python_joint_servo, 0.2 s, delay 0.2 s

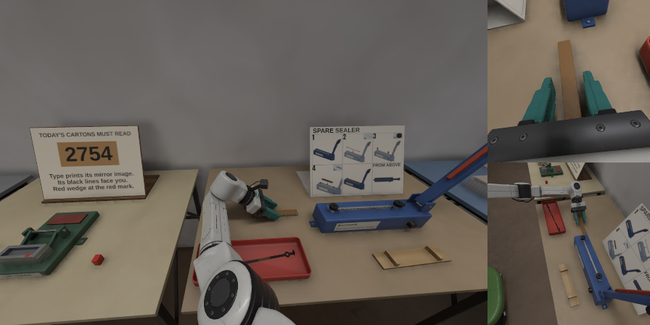R joints -37 62 73 37 -111 -88 -75, 924 -3 25, -8 -79 -61, -99 11 0, 42. Torso joints 352. Base. Camera 530 180 514, 83 -14 -54, -17 -99 0
arm.servo_j([-0.651, 1.074, 1.271, 0.644, -1.942, -1.532, -1.314])
arm.gripper.move(0.042)
torso.move(0.352)
base.move(0.000, 0.000, 0.000)

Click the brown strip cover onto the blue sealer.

arm.servo_j([-0.649, 1.069, 1.269, 0.635, -1.937, -1.530, -1.306])
arm.gripper.move(0.002)
